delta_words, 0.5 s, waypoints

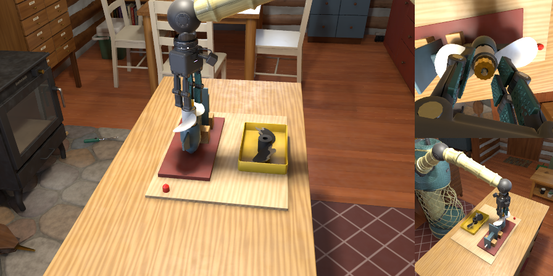R -63 514 1003, 0 100 -1, -57 0 -82, 37. Camera 720, -1 54 84, 100 2 0

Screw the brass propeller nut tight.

R up 1 tipaway 0 close 37
